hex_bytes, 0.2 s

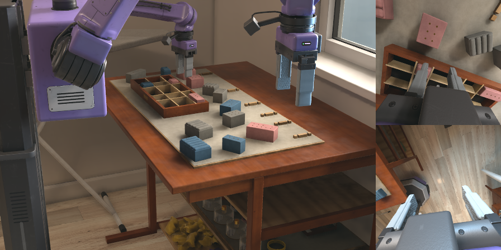R 205 360 1070, 0 100 0, 22 0 -98, 94. L -17 595 1996, 0 100 0, 57 0 -82, 41. Base. Camera 679, 0 37 93, 100 1 0

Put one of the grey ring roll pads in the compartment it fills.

8008008008008008000009339E47F57FE816562589800800800
